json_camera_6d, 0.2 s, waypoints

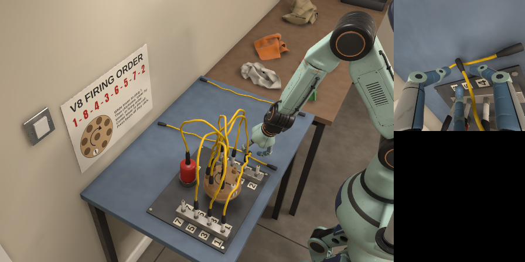R 217 64 1417, -24 45 86, -10 87 -49, 44, tips 0 -27 146, 27 16 147, -27 16 146. Base. Camera 1904, 1 -73 -69
{"arm": {"position": [0.217, 0.064, 1.417], "rotation": [0.966, 0.203, 0.161, -0.101, 0.868, -0.486], "gripper": 0.044, "thumb": [0.000, -0.027, 0.146], "index": [0.027, 0.016, 0.147], "middle": [-0.027, 0.016, 0.146]}, "base": [0.000, 0.000, 0.000]}

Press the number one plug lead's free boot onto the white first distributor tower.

{"arm": {"position": [0.212, 0.069, 1.431], "rotation": [0.963, 0.130, 0.238, -0.002, 0.881, -0.474], "gripper": 0.038, "thumb": [0.000, -0.026, 0.146], "index": [0.023, 0.013, 0.147], "middle": [-0.023, 0.014, 0.146]}, "base": [0.000, 0.000, 0.000]}
